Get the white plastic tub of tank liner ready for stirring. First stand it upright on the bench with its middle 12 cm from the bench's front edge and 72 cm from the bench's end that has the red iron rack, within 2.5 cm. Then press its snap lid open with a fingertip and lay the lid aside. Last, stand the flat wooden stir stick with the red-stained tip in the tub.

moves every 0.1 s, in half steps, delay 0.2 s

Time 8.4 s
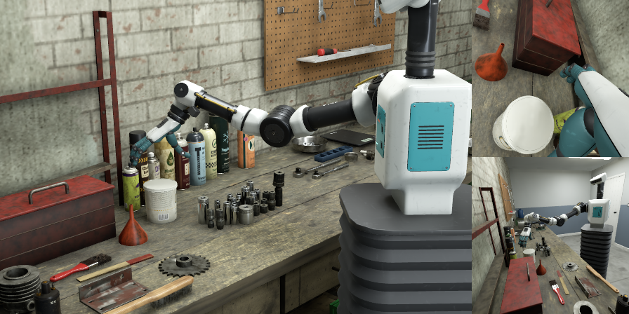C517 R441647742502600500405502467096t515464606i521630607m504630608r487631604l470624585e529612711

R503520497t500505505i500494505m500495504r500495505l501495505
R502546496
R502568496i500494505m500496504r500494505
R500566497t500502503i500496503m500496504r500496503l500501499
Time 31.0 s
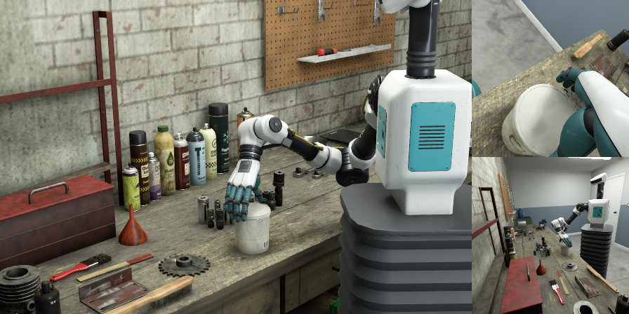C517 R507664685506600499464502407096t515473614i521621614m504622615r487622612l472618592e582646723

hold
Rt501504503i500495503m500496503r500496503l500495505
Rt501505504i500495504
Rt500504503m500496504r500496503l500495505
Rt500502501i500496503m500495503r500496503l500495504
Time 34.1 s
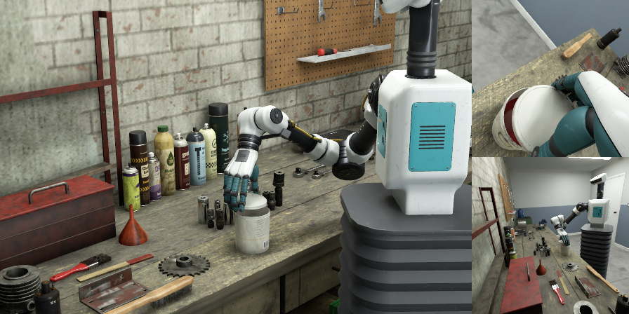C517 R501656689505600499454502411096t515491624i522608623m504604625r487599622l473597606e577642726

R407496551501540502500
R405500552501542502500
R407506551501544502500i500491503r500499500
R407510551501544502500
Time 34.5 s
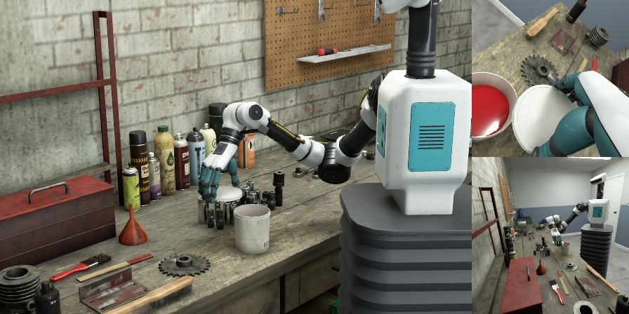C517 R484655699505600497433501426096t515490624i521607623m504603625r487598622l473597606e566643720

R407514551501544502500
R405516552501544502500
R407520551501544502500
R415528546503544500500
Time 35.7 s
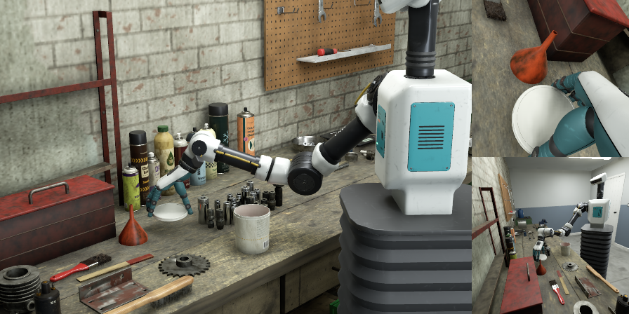C517 R448681718502600494400502498096t515491624i521608623m504604625r487598622l472597606e546644698

R502532496501532502500
R502516496501520502500
R503504497
hold
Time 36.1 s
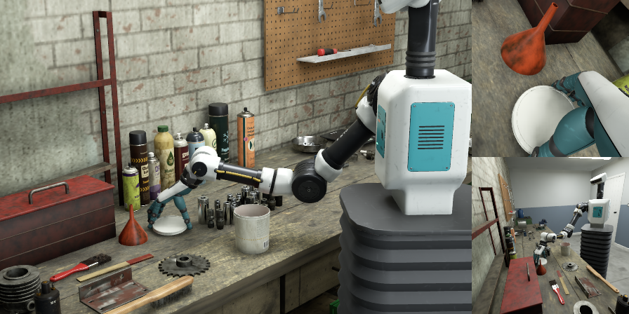C517 R448688718500600494402501518096t515490624i521608623m504603625r487598622l472597606e548647694

hold
Rt500514503i499494502m500494501
R502498499500500497500t500505501i500498501m500498500r500499500l500501500
Rt500499500i500501500m500501500r500501500
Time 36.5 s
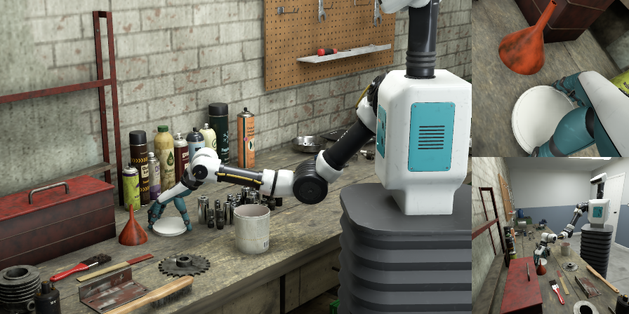C517 R448688718499600495402500518096t515490624i521608623m504604625r487598622l472597606e548647694

Rt500498499i500503498m500504500r500504500l500502499
Rt500496498i500506496m500506499r500506500l500504498
Rt500488493i500510493m500513494r500516495l500513491
R503498497t500490494i500505496m500513493
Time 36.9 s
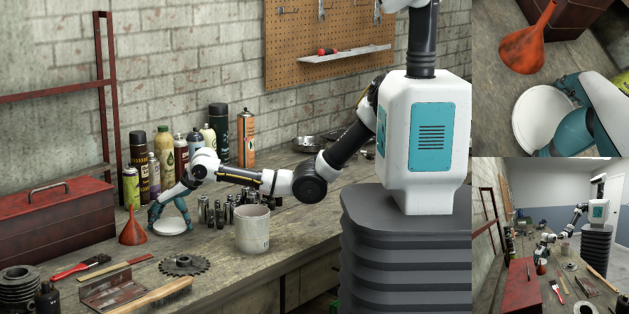C517 R448688718500600495402501518096t515487623i521611621m504607625r487602622l472600605e548647693

Rt500495497i500501500m500508496
Rt502500500m500501500r500503498l499506496
R502494499t500501500m500497501l499504497
R502494499t501500500i500499500m500497501l499504497
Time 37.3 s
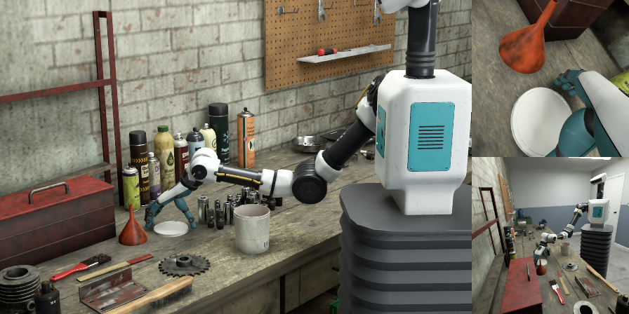C517 R448689718501600495402502518096t516479618i521616619m504618619r487615617l473609599e548647693

R502492499
R502490499t500499500
R502480499t498500500
R502466499502500499500
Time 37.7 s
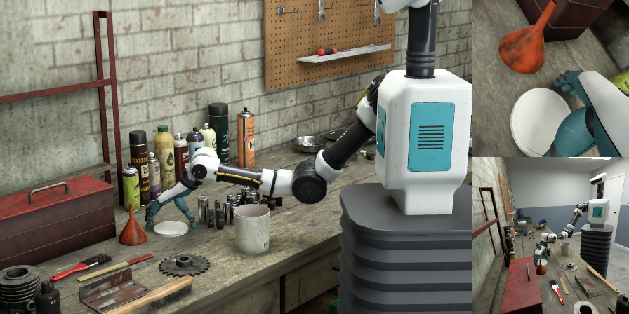C517 R448688718501600495402502518096t517479618i521615619m504615620r487615616l472612597e548647693

R503448497502498499500t499500500
R502440496503498500500
R502456496
hold
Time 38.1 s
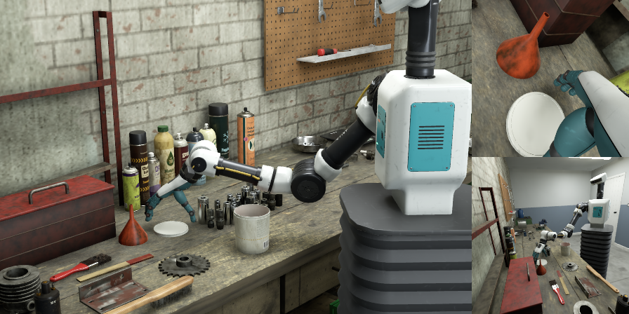C517 R448680718501600496402502518096t515479618i521615619m504615620r487616616l472612596e547646694

hold
R502496499
hold
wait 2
R503494497
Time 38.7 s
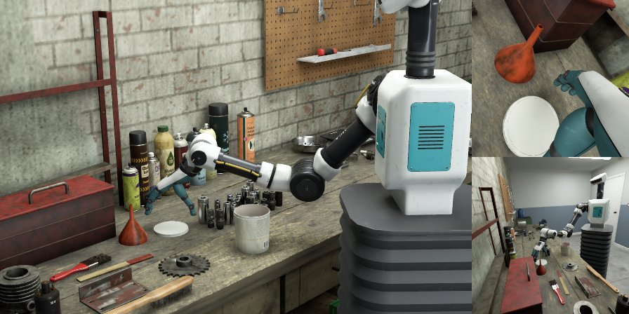C517 R448678718501600496402502518096t515479618i521615619m504615620r487616616l472612596e546646694

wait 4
Rt500501500i499498501m500493501r500499501
Rt500503502i497496503m500465499r500482503l500492505
Rt500506504i495493504m501443482r501443492l502463510
Rt500508505i495492504m502443463r502430462l506434491
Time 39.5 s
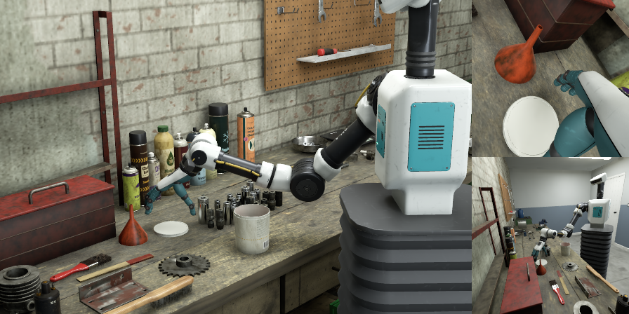C517 R448678718501600496402502518096t515480618i521614619m504610621r487614617l472612597e547646695

Rm502465461r502451451l506439460
Rr501482461l502469456
Rl502494473
Rm500499494r501500495l501500491
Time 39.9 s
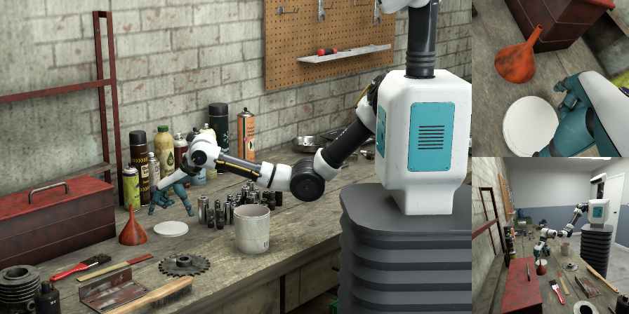C517 R448678718501600496402502518074t515487623i515606623m506545582r489541576l478539577e547646694

R502492496t500511502i500495502m500500496r501500498l501500496
R500462487500504497500t500516501i500489502
R494430474499512496500t500514498i500489501
R485410452499522493500t500510493i500488496
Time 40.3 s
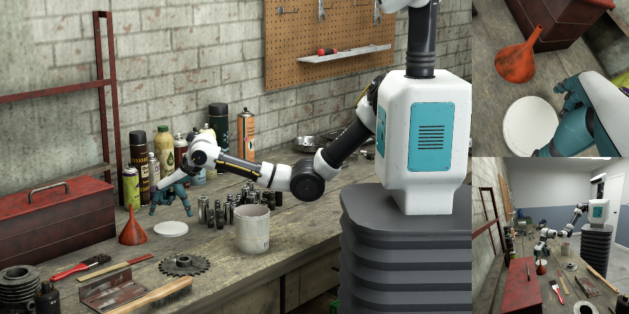C517 R448677718501600496402502518064t515494624i515603625m506544575r490540567l479539560e546645694

R480414436499532490500t501510487i500490491
R475434421499538490500t501510485i501487483
R474456417502542490500t501512489i501489486
R473482410506544492500t500506494i501490492
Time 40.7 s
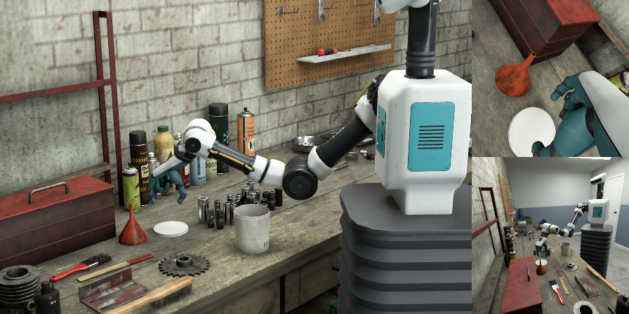C517 R445662709505600495406507533038t516511615i515585619m506544574r490540566l479539560e536640683

R472498406509544495500i500497498
R472520396509542498500t500502499
R470536394507540502500t500507499i501495498m500500498r500500499l500500499
R473552400508534506500t500503500i500496500m500499500r500501500l500501500
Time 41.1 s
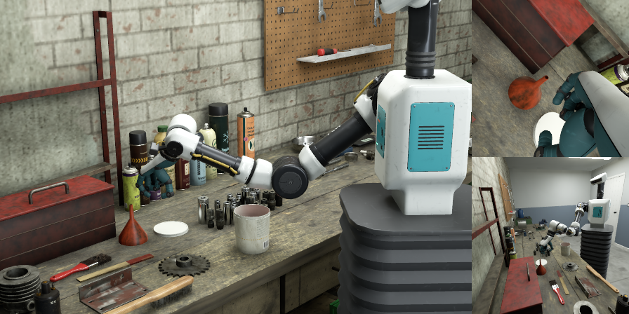C517 R440660692509600496419509558025t516519606i516574608m506544574r490540566l479539560e530634665

R476560413506526510500t500505499i501493498m500500499r500500499l500500499
R483560431506516510500t501512496i502487495m500500497r500500497l500500498
R487550448503510510500t500499500i500499500m500501500r499500500l500499500
R493530470502504509500i499506503m500500502r500500501l500500501
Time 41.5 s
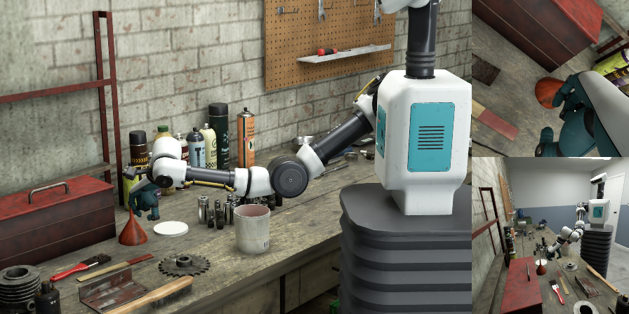C517 R434670674504600499433504574016t516525606i517568606m506543573r490540565l479539559e529630654

R498512486m500500502r500500502
Rt500497501m500500501
hold
hold
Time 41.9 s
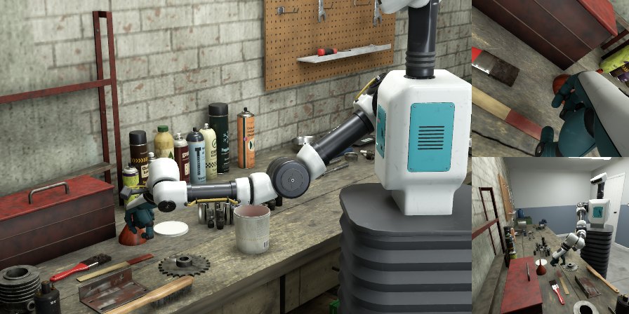C517 R432676669500600500435500576019t516523606i517571608m506544574r490540566l478539559e529630652

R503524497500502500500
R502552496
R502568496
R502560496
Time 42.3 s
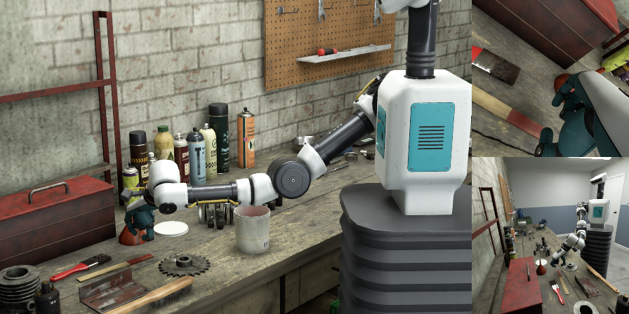C517 R432681669500600500435500576020t517523606i517571608m506544574r490540566l478539559e529630652

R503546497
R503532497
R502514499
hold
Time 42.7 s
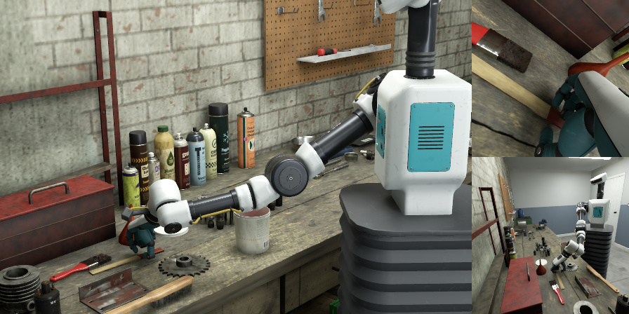C517 R432691669500600500436500576020t517523606i517571608m506544574r490540566l478539559e528628653

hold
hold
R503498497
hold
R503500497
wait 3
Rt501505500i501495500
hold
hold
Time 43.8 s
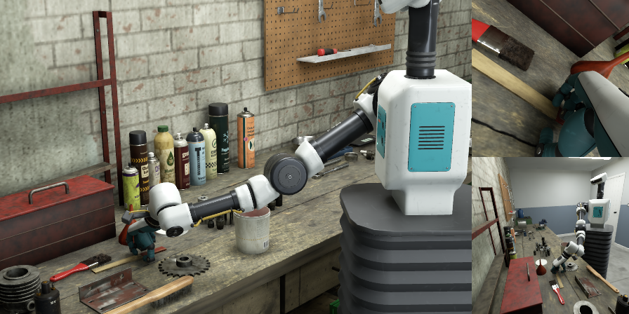C517 R432692669500600500436500576020t517523606i517571607m506544574r490540566l478539559e528628654

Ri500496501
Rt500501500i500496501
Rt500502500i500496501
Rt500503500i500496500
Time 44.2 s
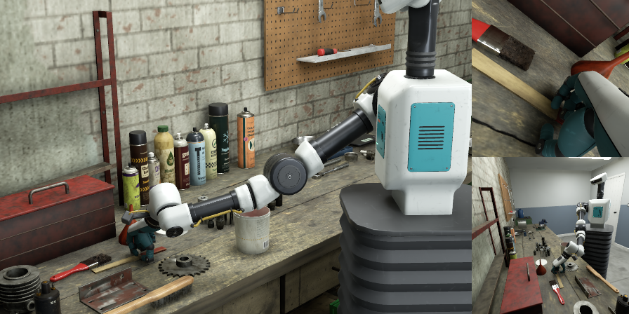C517 R432692669500600500435500576012t518528606i518565607m506544574r490540566l478539559e528628654

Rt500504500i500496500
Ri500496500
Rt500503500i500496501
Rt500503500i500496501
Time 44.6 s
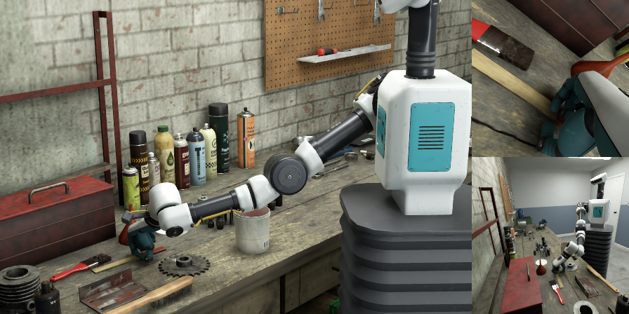C517 R432692669500600500435500576006t518531606i518560607m506544574r490540566l478539559e528628654

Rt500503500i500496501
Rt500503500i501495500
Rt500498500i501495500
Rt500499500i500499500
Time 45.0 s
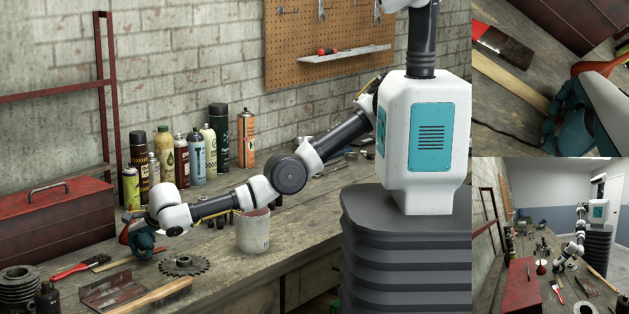C517 R432692669500600500436500576000t517535606i519556608m506544574r490540566l478539559e528628654

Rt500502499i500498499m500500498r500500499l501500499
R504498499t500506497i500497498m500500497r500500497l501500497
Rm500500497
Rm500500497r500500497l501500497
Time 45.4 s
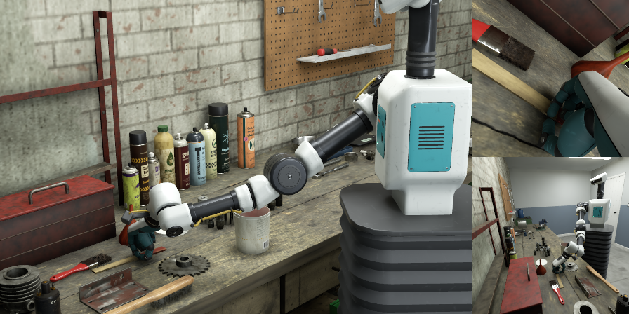C517 R432692669500600500435500576000t518536606i519552607m506544573r490540565l479539559e528628654

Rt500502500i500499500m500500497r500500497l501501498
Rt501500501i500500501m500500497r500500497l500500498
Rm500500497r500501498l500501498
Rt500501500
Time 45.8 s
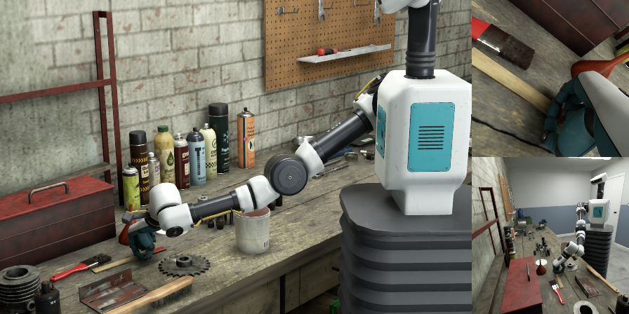C517 R432692669500600500435500576000t517539605i520550606m507544569r490540561l479540555e528628654

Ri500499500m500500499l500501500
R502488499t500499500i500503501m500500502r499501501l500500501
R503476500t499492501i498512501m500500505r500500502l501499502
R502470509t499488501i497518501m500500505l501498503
